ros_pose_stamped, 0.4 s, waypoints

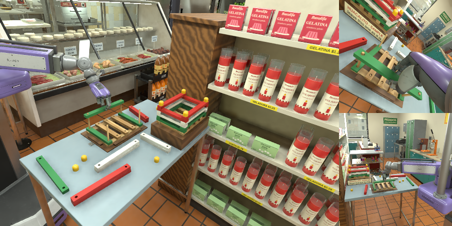R 570 268 120, 2 0 -100, 97 -24 1, 19, tips 14 30 122, 23 64 123, 6 64 123, -8 28 64, -17 31 56. Base. Camera 1197 -479 656, -29 81 -50, 92 39 9
pose: {position: {x: 0.5699, y: 0.2675, z: 0.1202}, orientation: {x: 0.788, y: 0.616, z: 0.007, w: 0.004}}
gripper: {position: 0.0191}
thumb: {thumb_x: 0.0145, thumb_y: 0.0299, thumb_z: 0.1220}
index: {index_x: 0.0232, index_y: 0.0638, index_z: 0.1230}
middle: {middle_x: 0.0057, middle_y: 0.0641, middle_z: 0.1229}
ring: {ring_x: -0.0076, ring_y: 0.0284, ring_z: 0.0640}
little: {little_x: -0.0170, little_y: 0.0313, little_z: 0.0564}
base: {forward: 0.0000, left: 0.0000, turn_left: 0.000}

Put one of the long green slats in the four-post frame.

pose: {position: {x: 0.5699, y: 0.2675, z: 0.0582}, orientation: {x: 0.785, y: 0.620, z: 0.004, w: 0.004}}
gripper: {position: 0.0047}
thumb: {thumb_x: 0.0169, thumb_y: 0.0474, thumb_z: 0.1160}
index: {index_x: 0.0220, index_y: 0.0544, index_z: 0.1210}
middle: {middle_x: 0.0055, middle_y: 0.0559, middle_z: 0.1199}
ring: {ring_x: -0.0078, ring_y: 0.0284, ring_z: 0.0628}
little: {little_x: -0.0166, little_y: 0.0314, little_z: 0.0571}
